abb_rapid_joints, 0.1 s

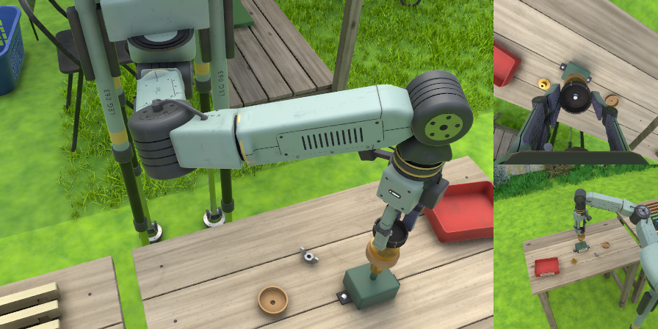R joints 12 110 -78 79 -72 104 -139, 706 282 201, 0 1 -100, 51 -86 -1, 51. Torso joints 619. Base. Camera 1067 -59 808, -66 19 -72, 27 96 0
MoveAbsJ [11.9,109.7,-78.3,78.6,-72.3,104.5,-139.2], vmax, fine, tool0;
g_MoveTo 50.6;
Set_torso [618.6];
Set_base [0.0,0.0,0.0];

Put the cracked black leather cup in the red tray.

MoveAbsJ [6.5,112.5,-78.1,73.3,-71.1,107.0,-137.6], vmax, fine, tool0;
g_MoveTo 48.4;
